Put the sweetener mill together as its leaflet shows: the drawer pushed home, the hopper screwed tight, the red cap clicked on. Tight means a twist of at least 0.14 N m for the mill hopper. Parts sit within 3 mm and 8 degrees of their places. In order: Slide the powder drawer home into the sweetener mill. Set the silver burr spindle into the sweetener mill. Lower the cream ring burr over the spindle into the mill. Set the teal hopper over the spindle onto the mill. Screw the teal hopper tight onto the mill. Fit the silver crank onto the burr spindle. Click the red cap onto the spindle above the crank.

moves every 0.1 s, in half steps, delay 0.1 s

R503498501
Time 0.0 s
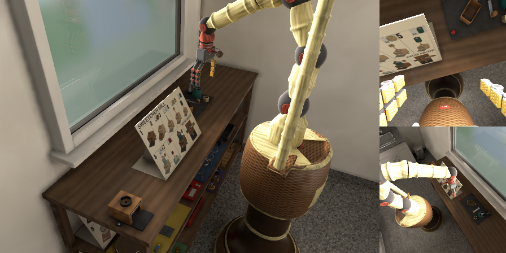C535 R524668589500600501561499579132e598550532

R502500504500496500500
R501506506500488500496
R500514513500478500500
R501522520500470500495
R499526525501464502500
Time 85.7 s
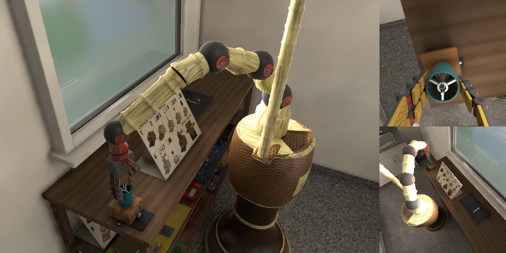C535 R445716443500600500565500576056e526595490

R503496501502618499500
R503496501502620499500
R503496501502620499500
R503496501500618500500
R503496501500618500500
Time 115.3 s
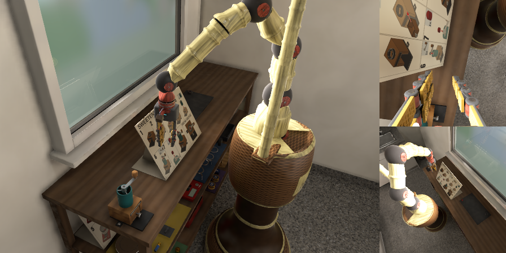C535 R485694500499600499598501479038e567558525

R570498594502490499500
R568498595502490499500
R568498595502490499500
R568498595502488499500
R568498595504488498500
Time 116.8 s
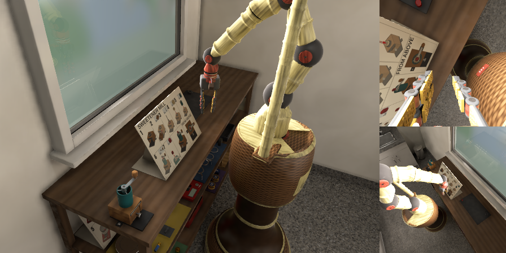C535 R530697572500600499600500508038e594553539

R486532610504488500503
R474534607504488500500
R463538604504488498500
R458540602502488499500
R455544597503490501500
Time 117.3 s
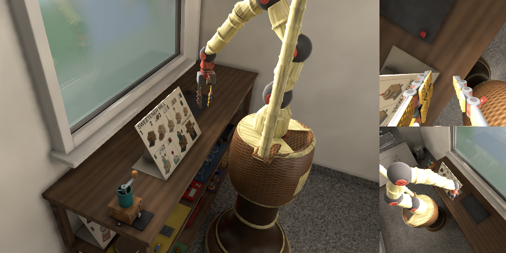C535 R526706599500600499598500518041e579558555

R454546591504490503500
R456552572503492501500
R458560555503494501500
R462568531503496501500
R466568513504496503500
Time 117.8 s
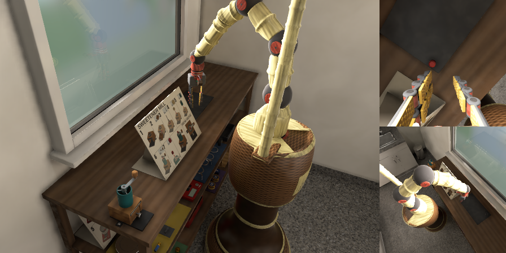C535 R515719619501600499597499525041e564569573

R472556498
R479542495
R488526495
R496514496
hold
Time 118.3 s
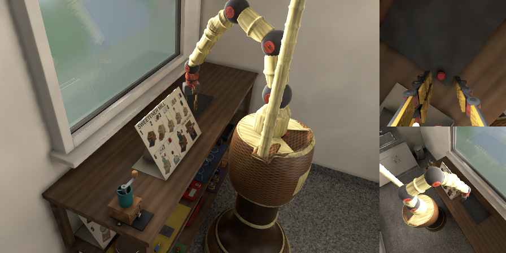C535 R508733619501600500596499527041e555578579

hold
R500498500500500500500
hold
hold
R503508501
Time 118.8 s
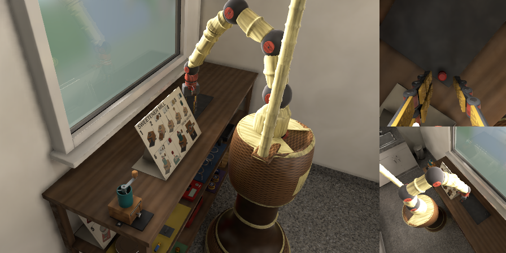C535 R508734619500600500596500527041e554579579

R503520501
R502532499
R502534499
R502530499
R504524500
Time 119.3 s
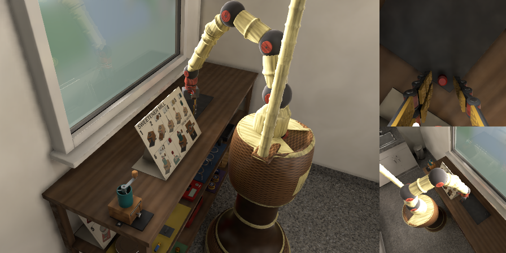C535 R508741619501600500596499527041e551583581

hold
R502502499
hold
R502498499500500500468
hold
hold
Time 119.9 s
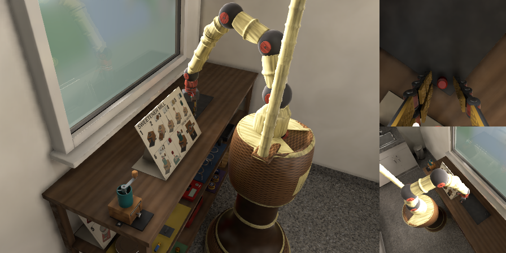C535 R508743619500600500596500527041e550585582

hold
hold
hold
hold
hold
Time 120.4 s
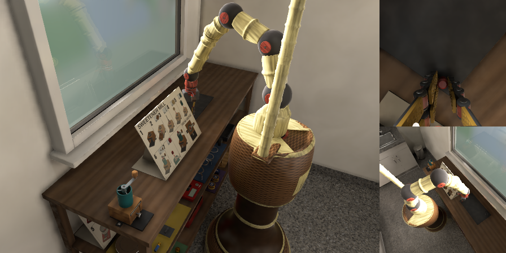C535 R508743619500600500596499527018e550585582

hold
hold
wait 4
R500498500
hold
hold
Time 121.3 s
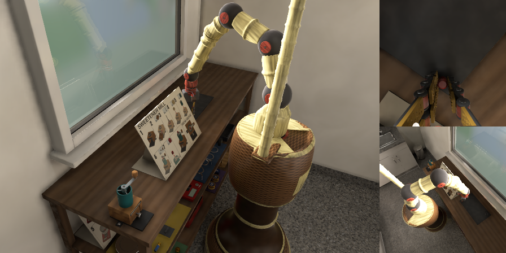C535 R508743619500600500596499527018e550585582

hold
R502486499
R502472499
R502458499
R504452498
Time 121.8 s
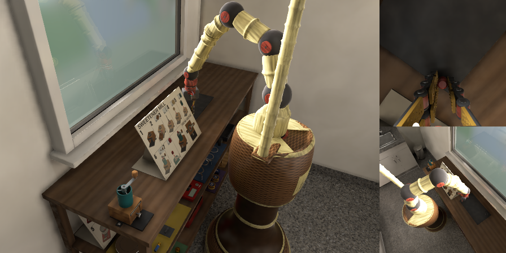C535 R507740619500600501596500527018e551583581

R504458498
R502468499
R502484499
R501492502
hold
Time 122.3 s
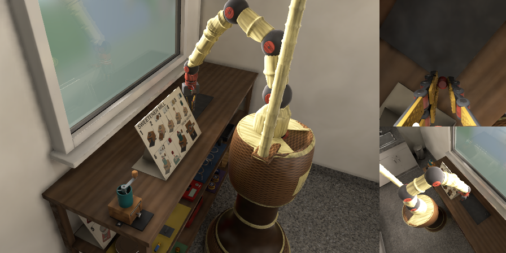C535 R508733619501600500596499527018e554578578

hold
hold
R520494508
R539490510500498500500
R555474485501496502500
R560458450500492500500
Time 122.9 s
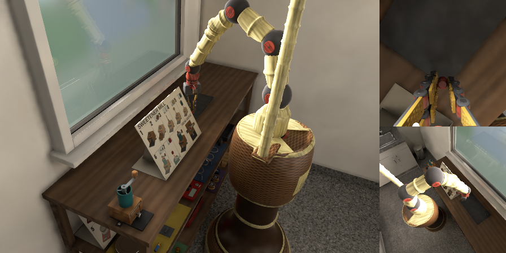C535 R512732620500600500596500528018e558576578

R558448419500490500500
R551446407499490498500
R547446402499490498500
R543446404499490498500
R538448402497488499500
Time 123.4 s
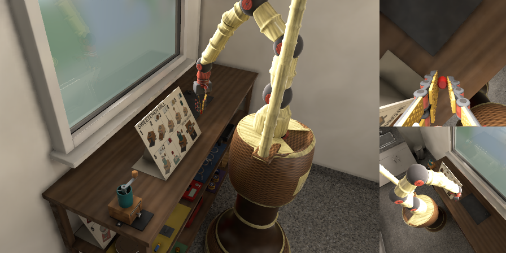C535 R524721602499600502594500535018e570565563

R532448399496488497500
R520450393496488497500
R508452391497488499500
R490458391497488499500
R478462390496488500500
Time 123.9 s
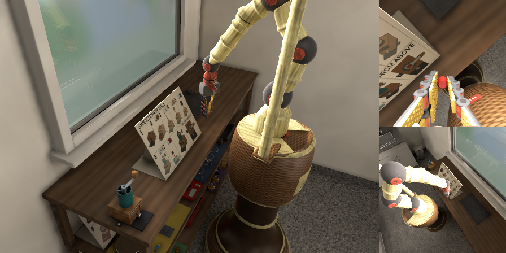C535 R530707574500600502589499545018e588555542

R464468393496488500500
R452470396496488500500
R442476399496488500500
R436480400496488500500
R434480401496490500500
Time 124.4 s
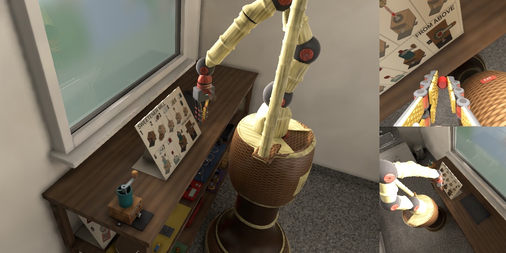C535 R520701550500600502585499553018e589554537

R433480404496490502500
R433480404496490502500
R433480404498490501500
R432478402497490499500
R432480402497488499500
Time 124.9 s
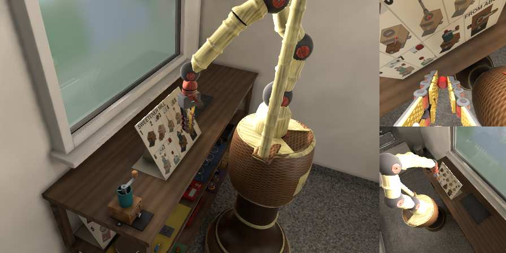C535 R503697526500600502580499561018e578555532

R435480403496488502500
R433480404496490502500
R433480404498490501500
R433480404498490501500
R432480402498488501500
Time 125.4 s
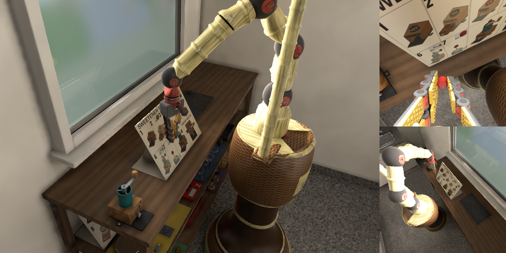C535 R486693501501600501574498568018e565558524

R434480401498490501500
R435480403498490501500
R435480403498490501500
R433480404496488502500
R436480405499488503500
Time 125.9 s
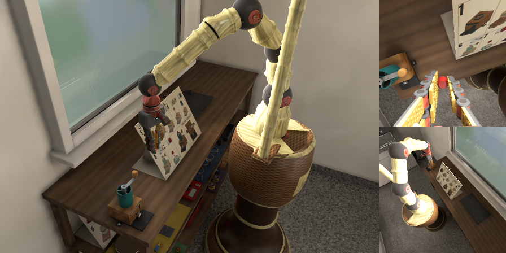C535 R467688474501600502566498575018e549567510

R437480406499490503500
R441482409498490501500
R446486420498492501500
R454492431498492501500
R463504445499494503500
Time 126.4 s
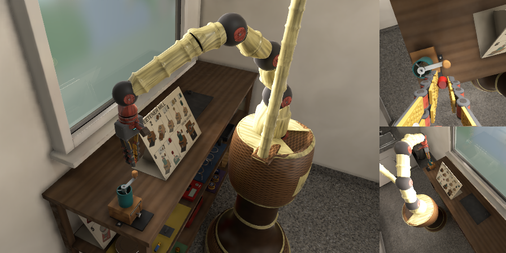C535 R452685454501600502560498580018e539576500

R474520457498494501500
R483542471
R489558483
R496558493499500503500
R502546499
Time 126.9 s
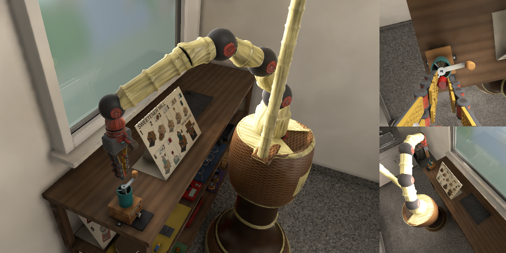C535 R445694443501600501557498582018e530587492

R505528502
R505514502
R503504501
hold
hold
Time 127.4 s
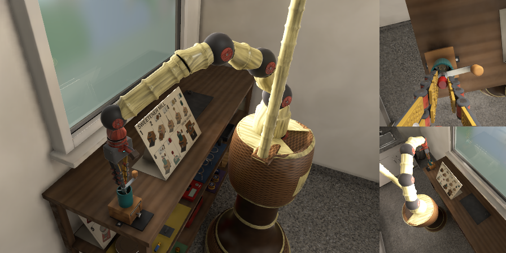C535 R445700443500600501557499582018e529588492

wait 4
R505496502
hold
hold
hold
R503502501
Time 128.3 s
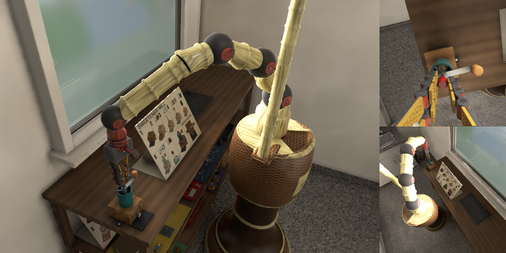C535 R445700443500600501557499582018e529588492

R503510501
R503516501
R503514501
hold
hold
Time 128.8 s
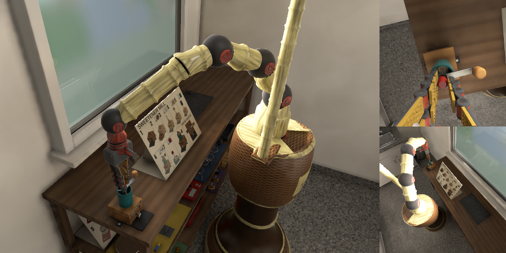C535 R445704443500600501557499582018e529590492

hold
hold
hold
R503502501
R503506501
R504508500
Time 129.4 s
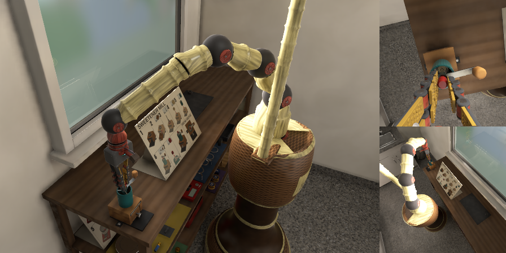C535 R445704443500600501557499582018e528590492

R504506500
R505508502
R505512502
hold
hold
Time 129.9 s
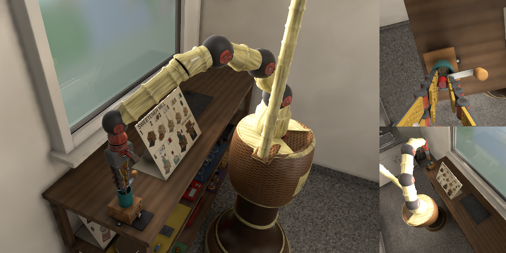C535 R445705443500600501557500582018e528591491

hold
R505502502
R505496502
R505490502
R505486502
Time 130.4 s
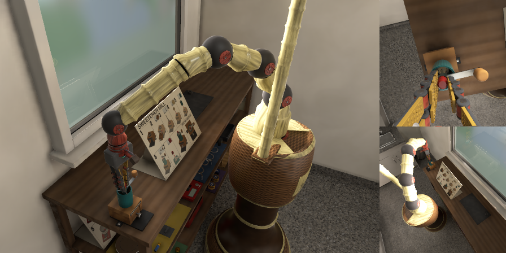C535 R445706443500600501557499582018e528591491

R505484502
hold
hold
hold
R503502501
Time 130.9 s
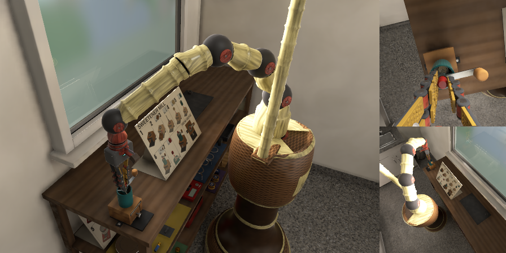C535 R445704443500600501557499582018e529590492

R503508501
hold
R504498500500500500518
hold
hold
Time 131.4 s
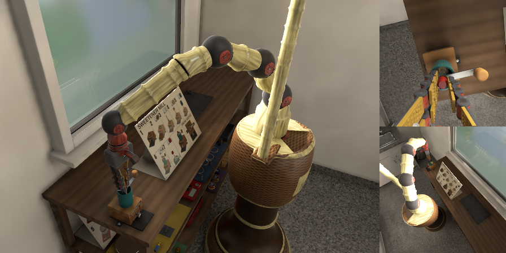C535 R445706443500600501557499582018e528590491

hold
hold
R503496501
hold
hold
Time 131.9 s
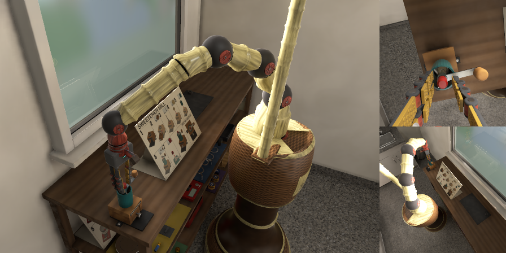C535 R445706443500600501557499582036e528591491

R503494501500500500506
R503480501
R503460501500500500515
R503436501
R504420500500500500520
